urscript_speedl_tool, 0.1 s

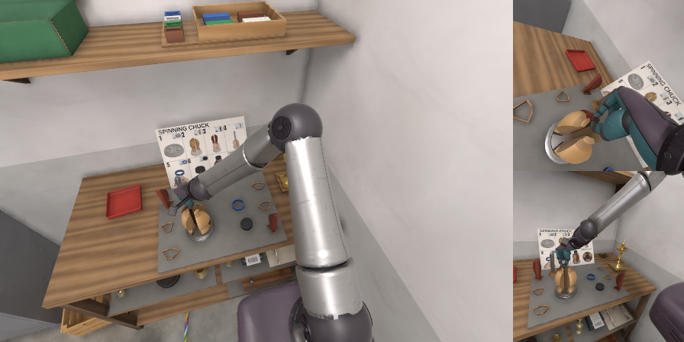R -261 727 460, -4 100 3, -78 -5 63, 0, tips 15 35 124, 16 55 126, 7 45 63, -10 43 56, -22 42 51. Camera 912, 0 75 66, 100 0 0

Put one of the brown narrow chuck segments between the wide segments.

speedl(in_tool([0.007, -0.007, 0.024, 0.00, 0.00, 0.00]), a=5)
rq_move(255)
set_thumb([0.000, 0.000, 0.000])
set_index([0.000, 0.000, 0.000])
set_middle([0.000, 0.000, 0.000])
set_ring([0.000, 0.000, 0.000])
set_little([0.000, 0.000, 0.000])
